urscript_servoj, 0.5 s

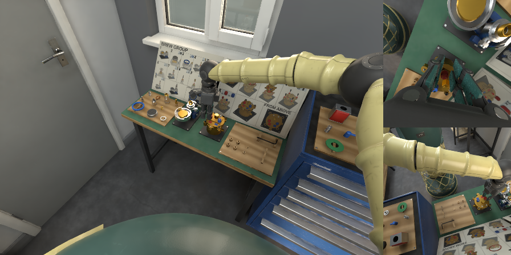R joints 101 -5 64 76 109 67 -29, 734 274 853, 0 0 -100, 97 24 0, 23. Torso joints 625. Camera 120 36 1472, 60 31 -74, 46 -89 0
servoj([1.7672, -0.0802, 1.1162, 1.3276, 1.8964, 1.1750, -0.5131])
rq_move(203)
set_torso([0.625])

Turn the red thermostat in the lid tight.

servoj([1.7210, -0.0207, 1.1944, 1.4005, 1.7938, 1.2260, -1.5273])
